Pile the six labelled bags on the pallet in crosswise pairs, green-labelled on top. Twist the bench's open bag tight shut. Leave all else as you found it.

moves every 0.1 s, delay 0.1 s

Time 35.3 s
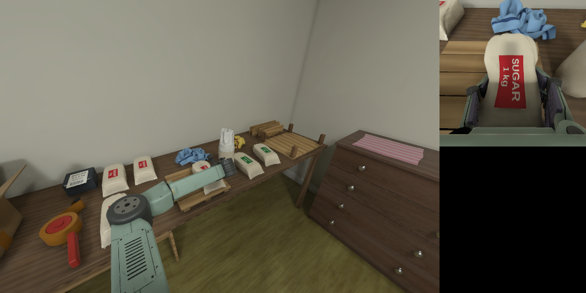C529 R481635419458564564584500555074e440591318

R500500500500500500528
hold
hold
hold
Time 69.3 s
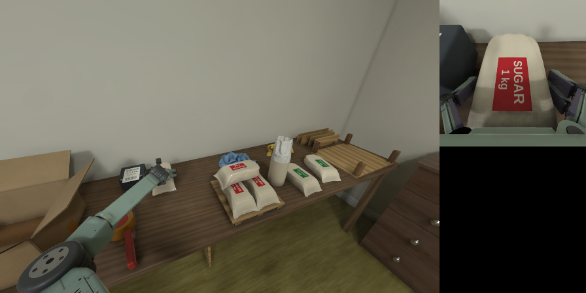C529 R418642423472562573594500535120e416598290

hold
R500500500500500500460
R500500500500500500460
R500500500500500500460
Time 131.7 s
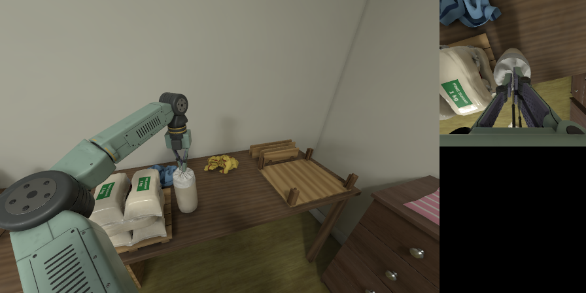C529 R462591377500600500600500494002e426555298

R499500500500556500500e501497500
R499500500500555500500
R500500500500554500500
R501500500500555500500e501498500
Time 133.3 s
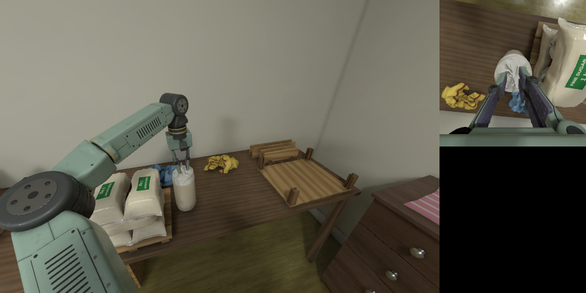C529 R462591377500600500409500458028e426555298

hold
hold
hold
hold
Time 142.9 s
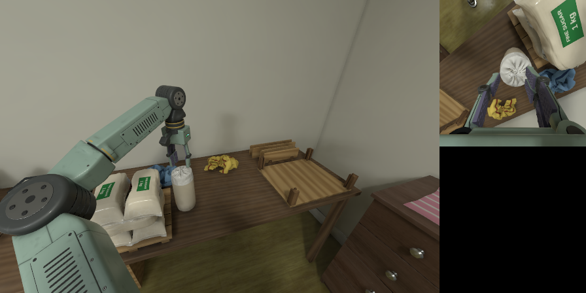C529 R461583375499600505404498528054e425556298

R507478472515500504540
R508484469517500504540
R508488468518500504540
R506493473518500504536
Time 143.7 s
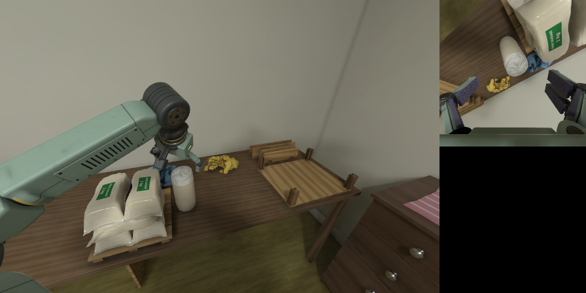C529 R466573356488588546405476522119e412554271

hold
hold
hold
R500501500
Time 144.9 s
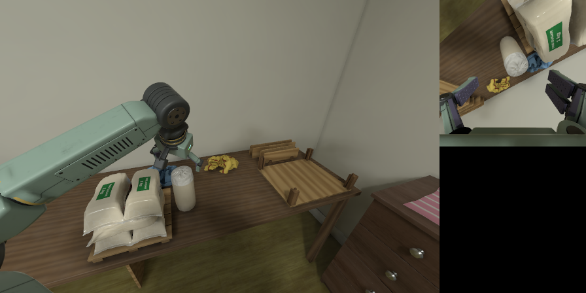C529 R466573356489588546405476522120e412554271

hold
hold
hold
hold
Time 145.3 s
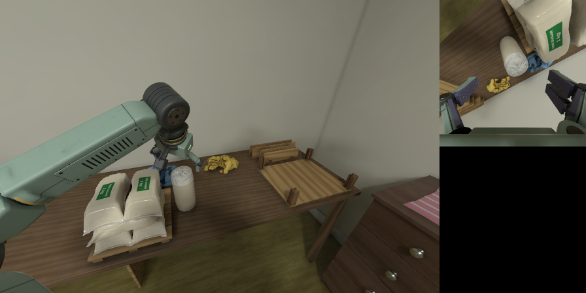C529 R466573356489588546405476522120e412554271

hold
hold
hold
hold
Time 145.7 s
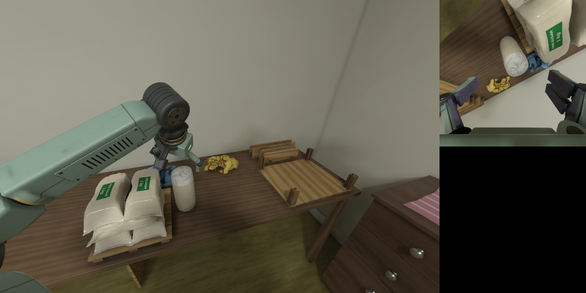C529 R466573356489588546405476522120e412554271

done
